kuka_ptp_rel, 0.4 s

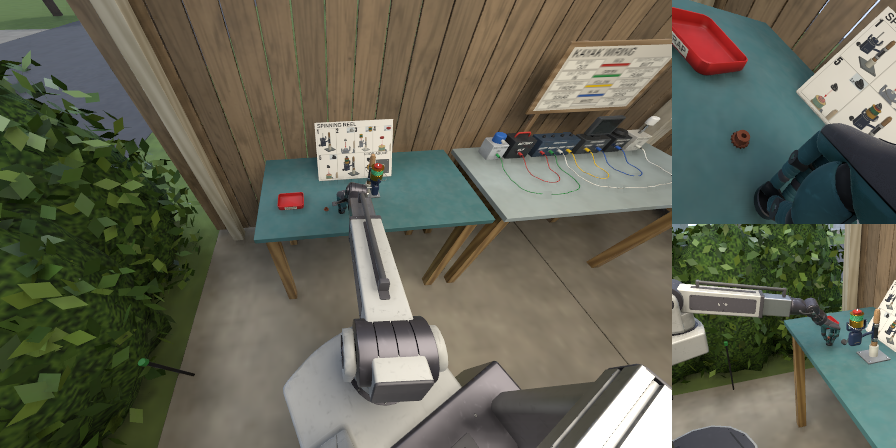R joints 26 78 99 14 -43 -24, 671 -258 34, 1 -1 -100, 98 -17 1, 3, tips 16 40 121, 23 60 122, 5 56 123, -9 30 73, -16 30 63. Torso joints 670. Base. Camera 21 133 826, 56 -31 -77, -48 -88 0

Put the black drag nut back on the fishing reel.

PTP_REL {A1 0.06, A2 1.73, A3 -3.4, A4 -0.38, A5 -1.69, A6 0.52}
GRIP(0.0)
SET_thumb({thumb_x -2.9, thumb_y -9.4, thumb_z 6.3})
SET_index({index_x 0.6, index_y 5.1, index_z 1.9})
SET_middle({middle_x -0.2, middle_y 4.9, middle_z 3.0})
SET_ring({ring_x 0.3, ring_y -1.6, ring_z -4.9})
SET_little({little_x 0.6, little_y -0.1, little_z -3.1})
